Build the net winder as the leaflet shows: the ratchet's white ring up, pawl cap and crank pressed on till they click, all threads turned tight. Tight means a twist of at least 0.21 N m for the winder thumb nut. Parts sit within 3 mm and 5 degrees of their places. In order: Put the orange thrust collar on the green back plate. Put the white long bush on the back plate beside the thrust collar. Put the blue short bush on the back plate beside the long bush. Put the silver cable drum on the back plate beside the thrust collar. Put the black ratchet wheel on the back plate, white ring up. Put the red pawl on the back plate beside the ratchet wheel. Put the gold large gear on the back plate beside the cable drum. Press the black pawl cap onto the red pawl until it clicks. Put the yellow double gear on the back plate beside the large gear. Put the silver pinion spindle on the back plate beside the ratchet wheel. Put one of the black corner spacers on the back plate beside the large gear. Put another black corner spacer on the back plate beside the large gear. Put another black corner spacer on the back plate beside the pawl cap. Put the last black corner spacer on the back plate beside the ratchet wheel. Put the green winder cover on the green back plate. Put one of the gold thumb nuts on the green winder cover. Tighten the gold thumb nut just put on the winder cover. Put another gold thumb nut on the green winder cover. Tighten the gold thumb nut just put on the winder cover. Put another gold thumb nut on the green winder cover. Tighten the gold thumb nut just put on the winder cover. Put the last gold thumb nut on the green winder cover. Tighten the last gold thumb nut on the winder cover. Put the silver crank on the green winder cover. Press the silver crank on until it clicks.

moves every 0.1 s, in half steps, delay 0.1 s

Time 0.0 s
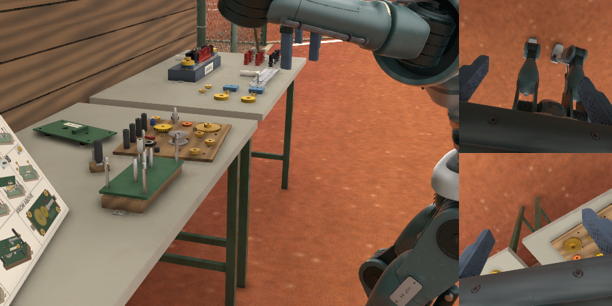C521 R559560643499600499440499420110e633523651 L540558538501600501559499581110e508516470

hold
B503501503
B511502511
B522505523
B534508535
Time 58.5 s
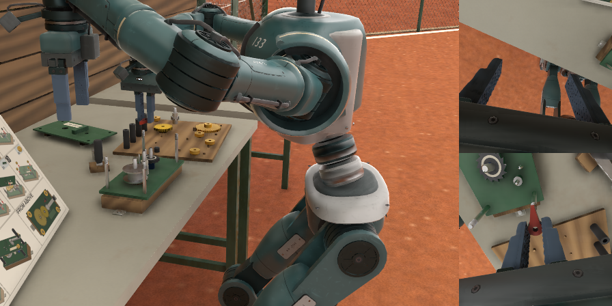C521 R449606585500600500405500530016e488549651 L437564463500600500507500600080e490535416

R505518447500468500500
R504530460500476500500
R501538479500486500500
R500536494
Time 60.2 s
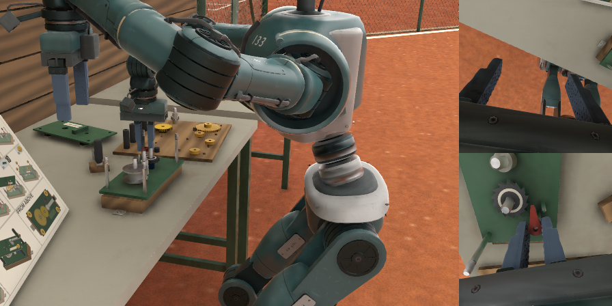C521 R449621575500600500400500509016e480556643 L437564463500600500507500600080e490535416

R501518499
R500510500
hold
hold
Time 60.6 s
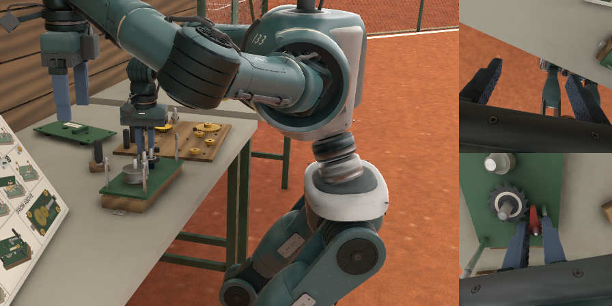C521 R449624574500600500400500509016e479557643 L437564463500600500507500600080e491534415

hold
R500502500500500500510
R500502500500500500507
hold
hold
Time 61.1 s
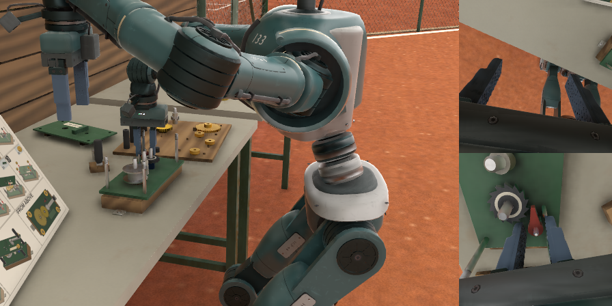C521 R449625574500600500400500509024e479558643 L437564463500600500507500600080e491534415

R500490500
R500472500
R501448501
R502426504
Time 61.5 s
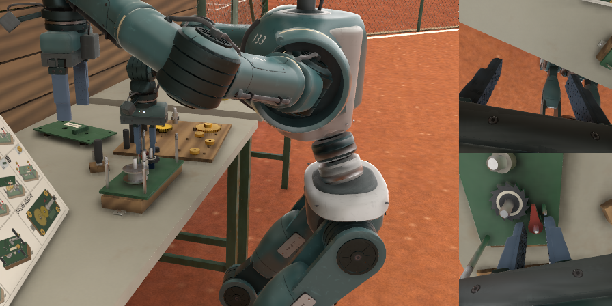C521 R449622574500600500400500509023e480556643 L437564463500600500507500600080e491534415

R508426524500500500513
R521442557
R533466585
R538484598
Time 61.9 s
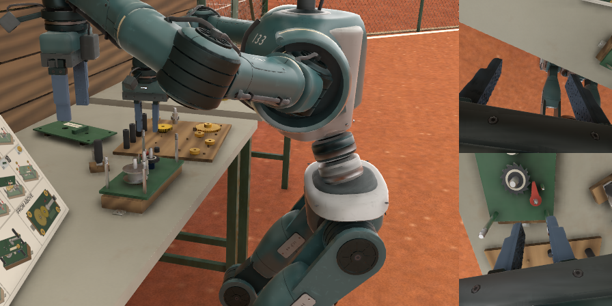C521 R452608580499600500400499509033e485550648 L437564462500600500507500600080e491534415

R538496598500500497500
R537500599
R538500600
R538500598
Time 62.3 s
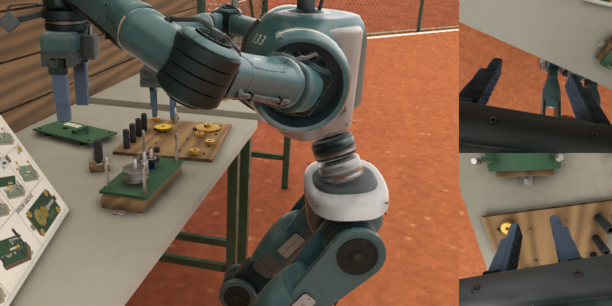C521 R460606601500600499400500509036e504551662 L437564463500600500507500600080e491534415

R539500599
R538500598
R536500596
R537500599
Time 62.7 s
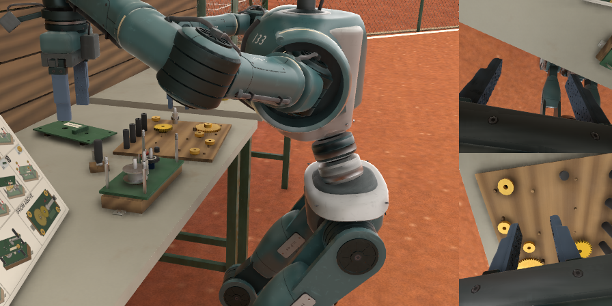C521 R468606621500600499400500509036e526553670 L437564463500600500507500600080e491534415

R537500599
R538502598
R538506598e576512494 Le500500500
R536510596
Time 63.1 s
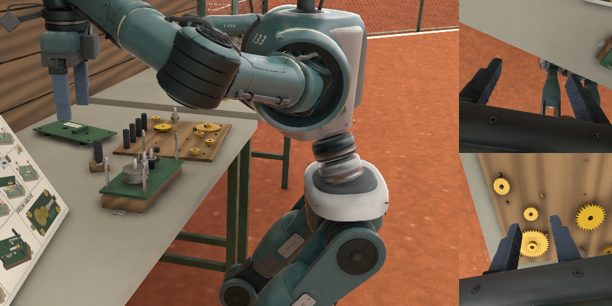C521 R477606643500600499400500509036e547554670 L437564463500600500507500600080e491534415

R533528591
R530552579
R522570559
R514580538
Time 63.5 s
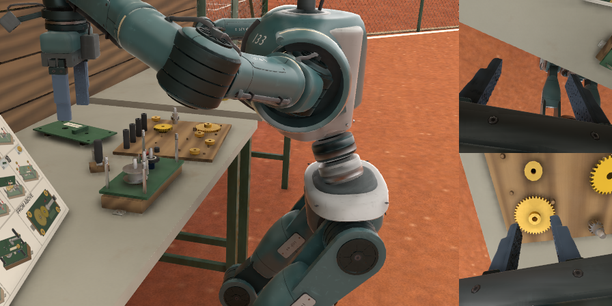C521 R484612661500600499400500509036e559555668 L437564463500600500507500600080e491534415

R508574521
R503556508
R501532501
hold
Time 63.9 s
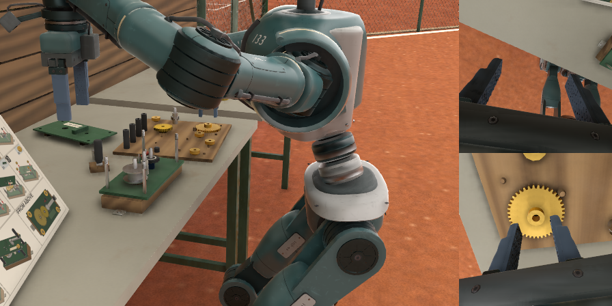C521 R486627667500600500400500509036e560554668 L437564463500600500507500600080e491534415

hold
hold
hold
R497514500e496508499
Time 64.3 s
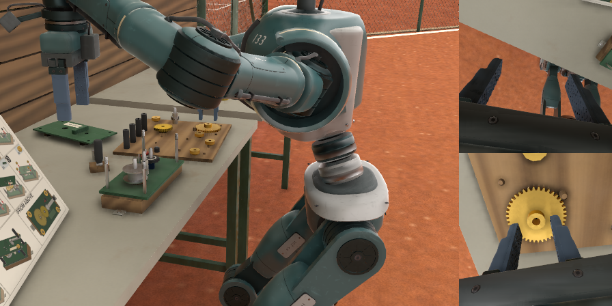C521 R487629667500600500400500509036e559554668 L437564463500600500507500600080e491534415

R497526500
R499530501
R500524500
R501514499
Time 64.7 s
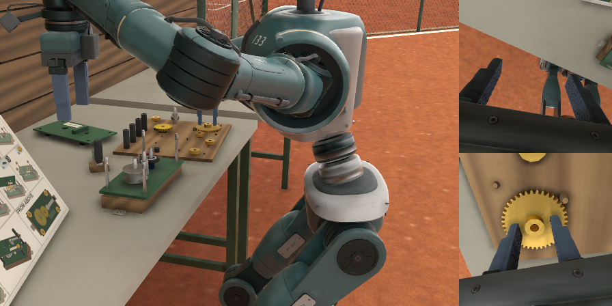C521 R486633667500600500400500509036e558555668 L437564463500600500507500600080e491535416

hold
hold
R500500500500500500477
hold
hold
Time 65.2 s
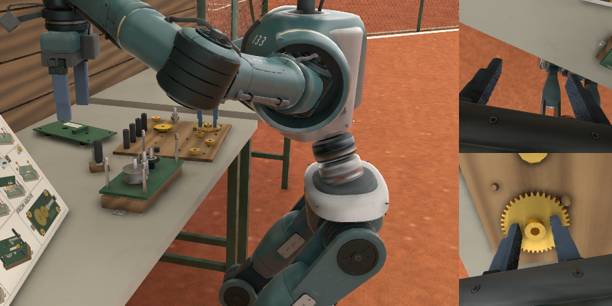C521 R486634667500600500400500509032e558555669 L437564463500600500507500600080e491535416

hold
hold
hold
R500482500
R500462500
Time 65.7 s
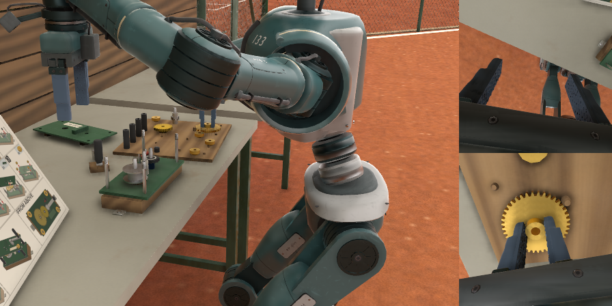C521 R486635667500600500400500509023e558555669 L437564463500600500507500600080e491535416

R497436497
R497416492
R494402480
R490404466
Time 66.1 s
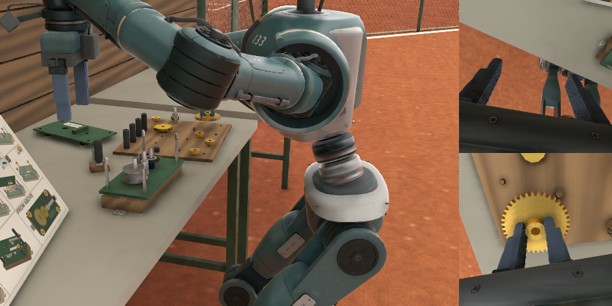C521 R486622666500600500400500509023e560555668 L437564463500600500507500600080e491535416

R484418444e475506504
R476436423
R472462409500498500500
R471482402
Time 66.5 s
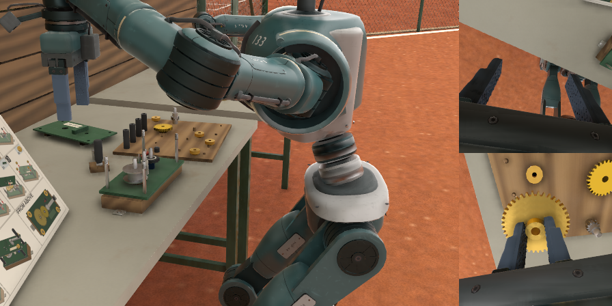C521 R483605655500600500400500509023e556555669 L437564463500600500507500600080e490535416

R469496398
R469498398
R469500395
R470498396e402484491
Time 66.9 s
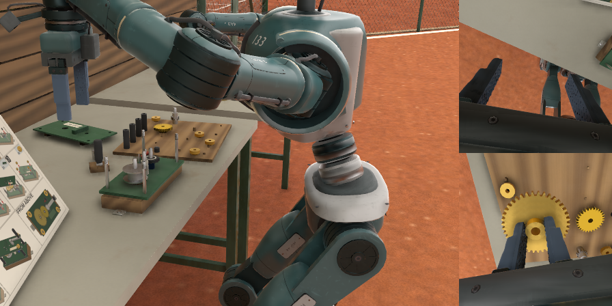C521 R476603634500600500400500508023e541554671 L437564463500600500507500600080e490535416

R470498396e397480484 Le504492498
R469498398
R469500398500498500500
R469498398
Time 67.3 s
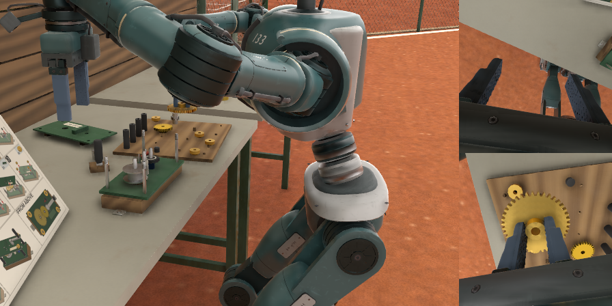C521 R469603612500600500400500508023e519551668 L437564463500600500507500600080e491534415

R472498398
R470498396e400486440
R469498398e407486430 Le497506500
R469498398e413488426
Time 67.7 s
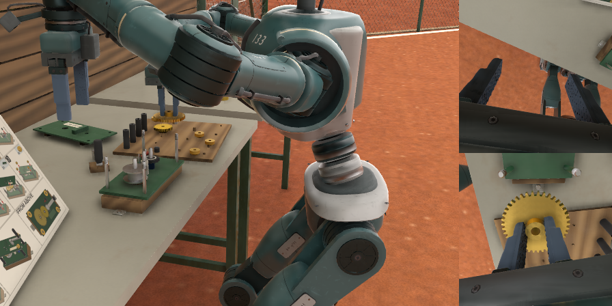C521 R462603590501600500400501507023e496549657 L437564463500600500507500600080e491533415

R469498398
R470498396
R472500398
R469500398
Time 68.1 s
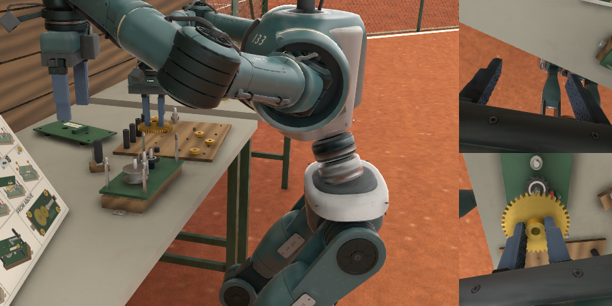C521 R456603568501600500400501507023e478547640 L437564463500600500507500600080e491534415

R471504405499498501500
R475508415
R483514438
R489516465
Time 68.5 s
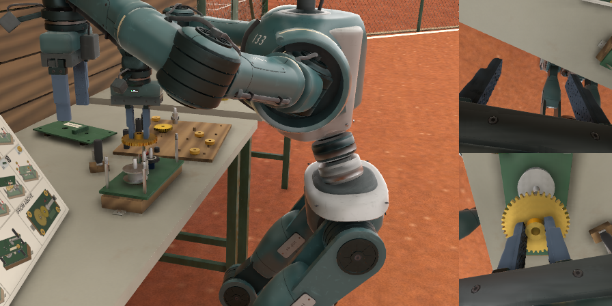C521 R449604548501600500400501506023e467548621 L437564463500600500507500600080e491534415

R494510486
R498502496
hold
hold
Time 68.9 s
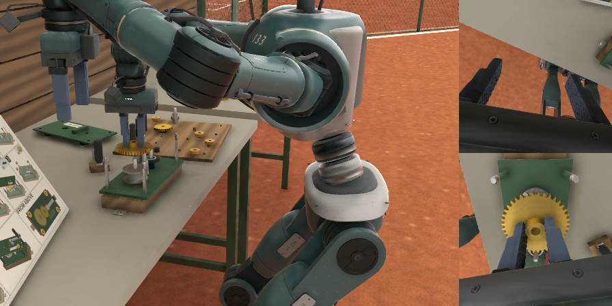C521 R448607543500600500400500506023e465549616 L437564463500600500507500600080e491534415

R500512500
R501522501
R501524501
R500518500
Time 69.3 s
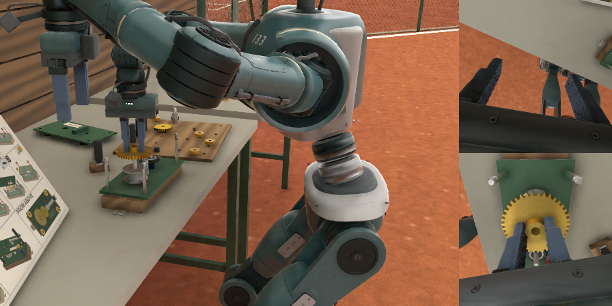C521 R448610543500600500400500506023e465551616 L437564463500600500507500600080e491534415

R500514500
R500514500
R500516500
R500520500
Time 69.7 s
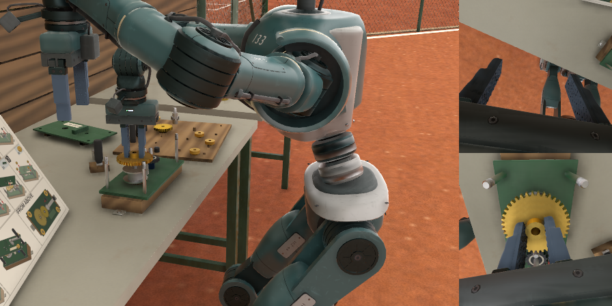C521 R448614543500600500400500506023e465553616 L437564463500600500507500600080e491534415

R500522500
R500520500
R500512500
hold
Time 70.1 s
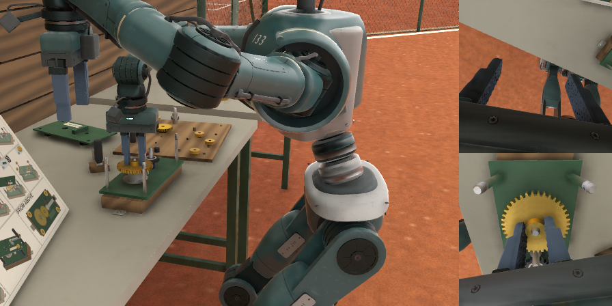C521 R448618543500600500400501506023e465555616 L437564463500600500507500600080e491534415

hold
R500500500500500500510
R500500500500500500507
hold
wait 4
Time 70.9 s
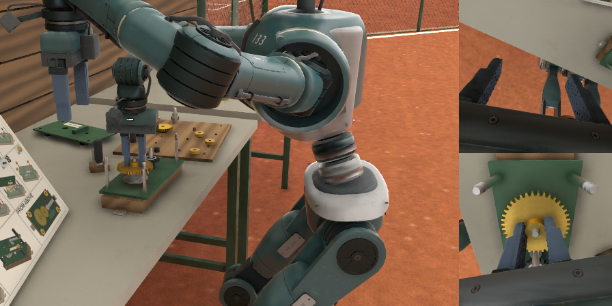C521 R448618543501600500400501506027e465555616 L437564463500600500507500600080e491534415

hold
R500490500
R500470500
R501456520
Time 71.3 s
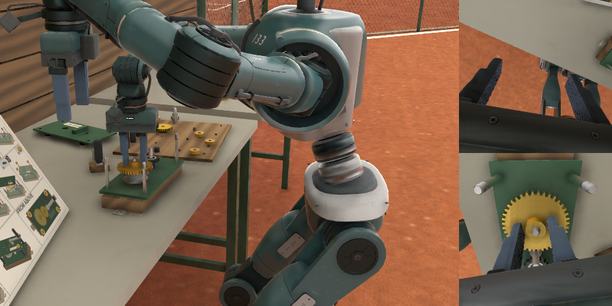C521 R448617543501600500400501506030e465555616 L437564463500600500507500600080e491534415

R502452554501500501500e518464549
R503462585
R504478602
R503492612
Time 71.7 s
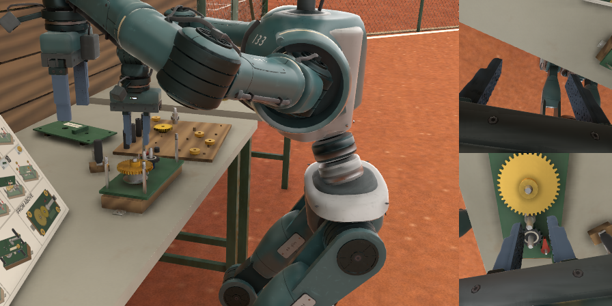C521 R449608556500600500400500506030e469549625 L437564463500600500507500600080e491534415

R503498612
R503500615
R505500613
R506502614
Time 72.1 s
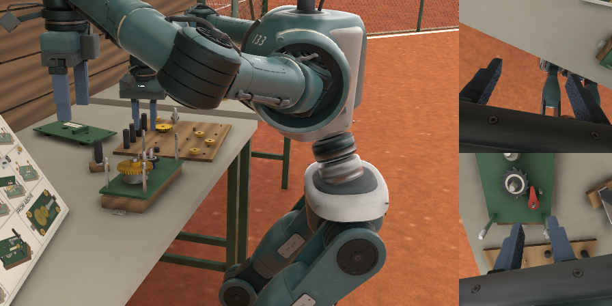C521 R450608579499600500400499506030e481549645 L437564463500600500507500600080e491534415

R506504612
R504518607
R503540598e565512544
R502564581501500499500e549518532
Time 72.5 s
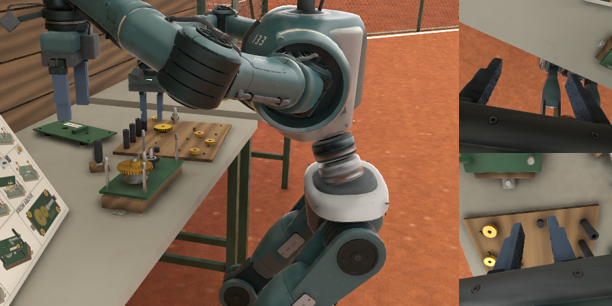C521 R451610603499600500400499506030e498552659 L437564463500600500507500600080e491534415

R502580554e527520514
R501580531
R499558513
R499536504
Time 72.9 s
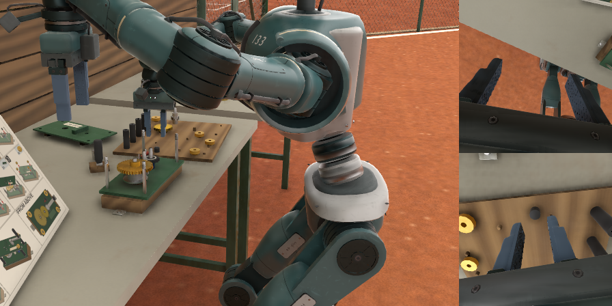C521 R451626613500600500400500506030e506556663 L437564463500600500507500600080e491535415

R500516500
hold
hold
hold
R501514499
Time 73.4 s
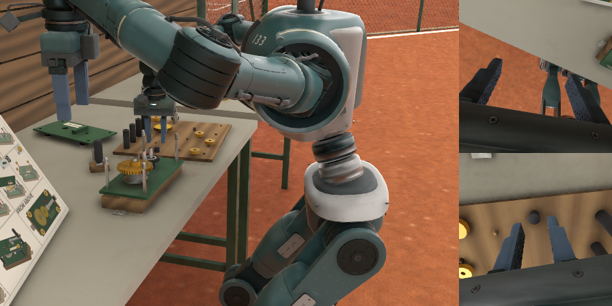C521 R451629613500600500400500506030e505557663 L437564463500600500507500600080e491534416

R504528496
R503532497
R500526497
hold
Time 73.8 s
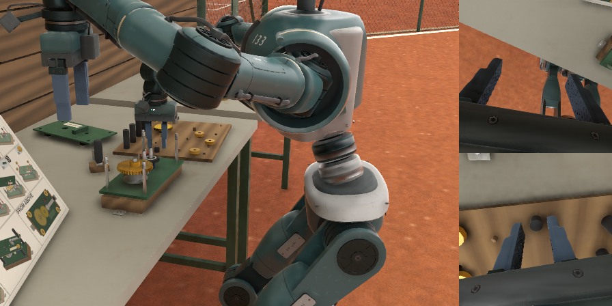C521 R452634613500600500400500506030e505559662 L437564463500600500507500600080e491534416

R500506500
hold
R500500500500500500470
hold
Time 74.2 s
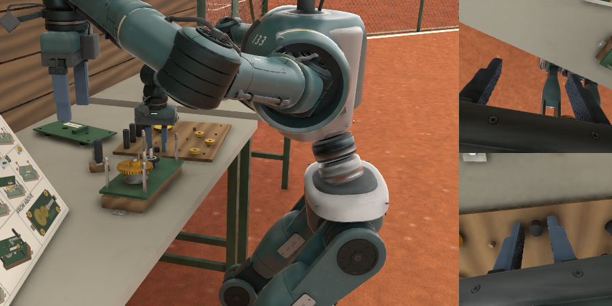C521 R452636613500600500400500506030e504560662 L437564463500600500507500600080e491534416

hold
hold
hold
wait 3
R500486500
